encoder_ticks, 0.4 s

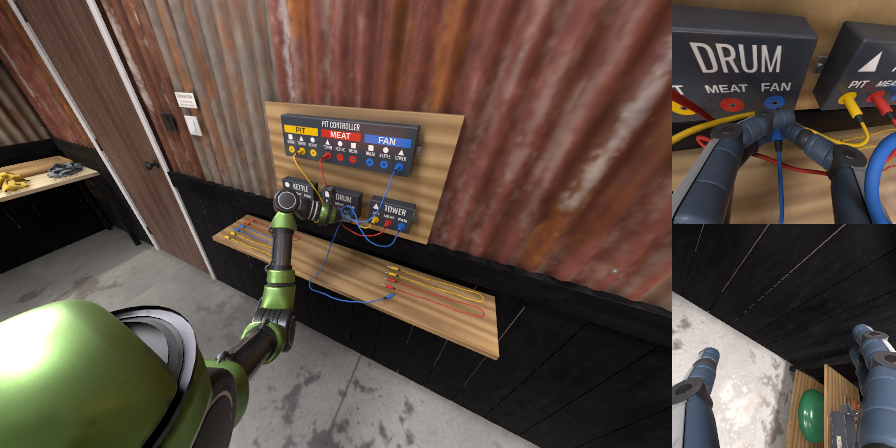R joints 6 -40 132 18 -63 27, 383 -244 738, 85 -24 -47, 23 -63 74, 126, tips 0 -75 146, 12 74 147, -12 74 147. L joints 25 39 99 71 -100 70, 729 320 1085, 84 -23 -50, -24 -97 5, 0, tips 0 5 142, 12 2 142, -12 -14 148. Torso joints 491. Base. Head 27 34. Camera 111 42 1515, 73 38 -57, 46 -89 0
2118,1588,3550,2250,1332,2358,126,0,-75,146,12,74,147,-12,74,147,2328,2492,3170,2859,907,2840,0,0,5,142,12,2,142,-12,-14,148,491,0,0,2048,2360,2439

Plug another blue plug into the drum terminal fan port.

2118,1588,3550,2250,1332,2358,126,0,-75,146,12,74,147,-12,74,147,2315,2512,3164,2827,898,2899,0,0,-17,128,12,14,135,-12,13,134,491,0,0,2048,2360,2439
